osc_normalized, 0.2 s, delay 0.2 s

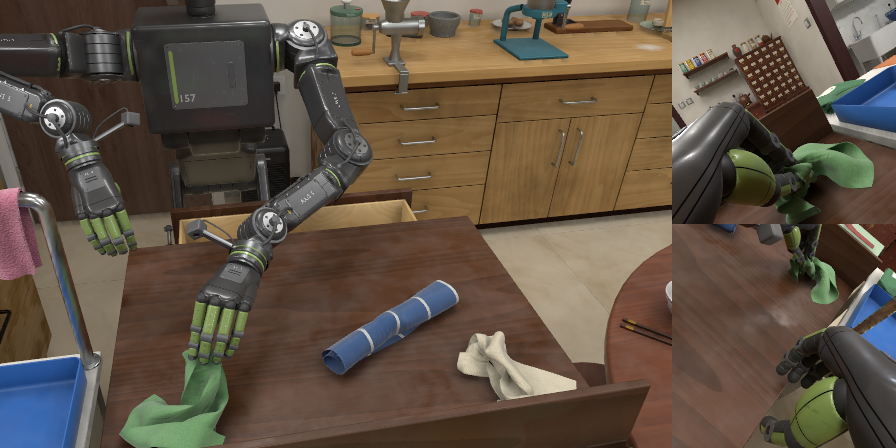R 433 -172 886, -6 15 -99, 96 27 -1, 44, tips 15 17 124, 21 76 125, 4 76 125, -13 77 121, -27 79 109. L 727 -48 867, 53 -38 -76, -74 23 -63, 0, tips 15 -36 126, 21 -51 126, 3 -50 127, -13 -47 122, -27 -49 109. Base. Camera 1383 11 1496, -82 17 -54, 20 98 1

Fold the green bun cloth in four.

[0.000, 0.000, 0.000, 0.000, 0.000, 0.000, 0.08, 0.000, 0.000, 0.000, 0.000, 0.000, 0.000, 0.000, 0.000, 0.000, 0.000, 0.000, 0.000, 0.000, 0.000, 0.000, -0.013, 0.028, 0.074, 0.001, 0.051, 0.013, 1.00, 0.000, 0.000, 0.000, 0.000, 0.000, 0.000, 0.000, 0.000, 0.000, 0.000, 0.000, 0.000, 0.000, 0.000, 0.000, 0.000, 0.000, 0.000]
